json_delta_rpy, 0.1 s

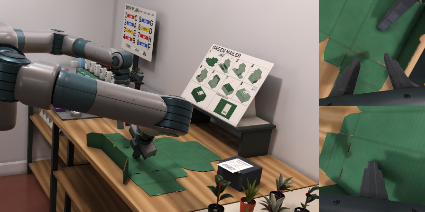R 615 48 18, 21 65 -73, 19 -76 -62, 0. L 604 152 108, 5 -20 -98, -81 -58 8, 55. Base. Camera -158 -1354 721, 50 82 -29, 87 -49 11

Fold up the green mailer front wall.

{"right": {"position": {"x": -0.2, "y": 0.3, "z": 0.3}}, "left": {"position": {"x": 4.7, "y": 7.5, "z": -0.5}, "rotation": {"roll": 0.6, "pitch": 0.8, "yaw": 3.7}, "grip": 0.45}}
